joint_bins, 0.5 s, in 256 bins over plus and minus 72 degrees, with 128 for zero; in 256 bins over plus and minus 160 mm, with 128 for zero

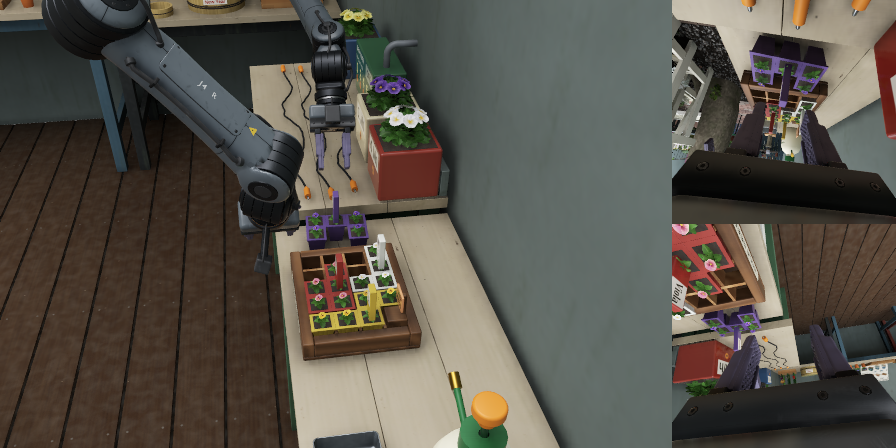R joints -16 68 -32 89 -54 17 -22, 160 -375 982, -16 62 -77, -97 -26 0, 60. L joints 3 19 -62 89 -22 -29 7, 243 -107 958, 12 -66 -74, 98 19 0, 44. Torso joints 730. Camera 383 -1245 1669, -9 79 -61, 99 12 0

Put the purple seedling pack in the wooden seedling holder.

123 130 129 131 132 129 129 163 128 128 128 128 128 128 128 118 128
